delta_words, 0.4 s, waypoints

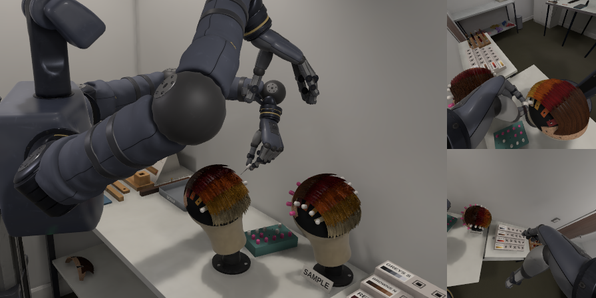R 115 231 896, 0 100 0, 98 0 21, 96, tips 15 -12 123, 21 106 124, 4 106 125, -13 107 122, -28 104 102. L 95 520 1242, -47 88 -3, -40 -18 90, 0, tips 15 -37 124, 16 -58 125, 6 -45 62, -10 -42 56, -22 -42 51. Base. Camera 849, 1 36 93, 100 -3 0

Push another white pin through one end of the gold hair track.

R right 0 L left 6 down 5t501486495i502513495m500500500r500500500l501501501 B500500500
